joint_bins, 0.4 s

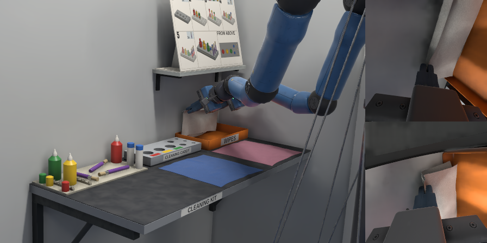R joints 15 12 87 21 -44 65, 685 -323 120, 85 3 -53, -53 -2 -85, 2. L joints -42 34 56 -48 -52 -29, 680 -144 132, 85 3 -53, -53 -2 -85, 2. Torso joints 687. Base. Camera -567 1476 517, 61 -77 -21, -78 -63 5

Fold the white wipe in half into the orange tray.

131 128 123 129 125 125 2 125 130 118 126 129 135 2 128 128 128 128
